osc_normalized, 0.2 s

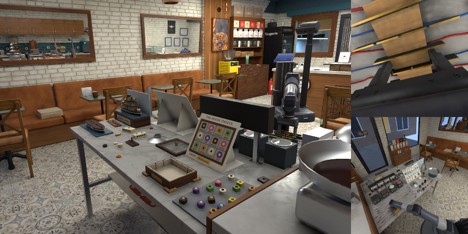R 684 -238 19, 0 0 -100, -70 -72 0, 84. Base. Camera 2209 -799 561, -96 -9 -26, -8 100 -3

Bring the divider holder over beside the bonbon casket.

[-0.004, 0.000, -0.001, 0.001, 0.002, -0.001, 0.21, 0.000, 0.000, 0.000]
